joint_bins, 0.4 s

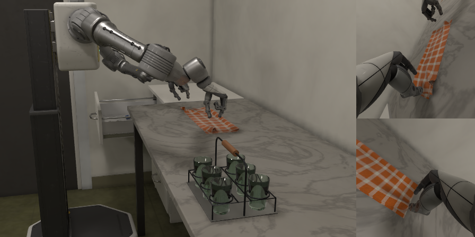R joints 43 64 -69 119 28 -63 76, 600 -264 880, -4 0 -100, 100 3 -4, 17, tips 15 27 134, 16 74 136, 7 47 80, -11 43 71. L joints 26 50 -62 122 -1 -47 40, 563 126 879, 40 -1 -92, -65 70 -29, 25, tips 14 -22 134, 17 -79 135, 7 -47 80, -11 -44 71. Torso joints 775. Base. Camera 22 -1833 1319, 24 93 -26, 97 -25 0

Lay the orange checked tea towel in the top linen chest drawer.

140 140 125 129 146 155 95 43 128 128 128 128 128 128 128 128 128 128 128 128 181 138 115 130 228 114 116 61 128 128 128 128 128 128 128 128 128 128 128 128 128 128 128 128
